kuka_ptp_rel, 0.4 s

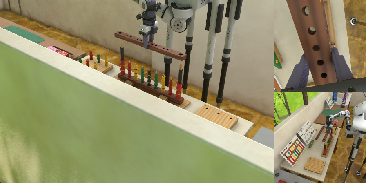R joints 75 112 -64 131 -57 93 -28, 550 -5 313, 1 0 -100, -100 -1 -1, 38. Torso joints 684. Base. Camera 1873 991 1139, -64 -52 -57, -63 78 0

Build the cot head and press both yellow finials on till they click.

PTP_REL {A1 0.77, A2 -0.79, A3 -0.44, A4 2.61, A5 -0.73, A6 -1.12, A7 1.20}
GRIP(0.0)
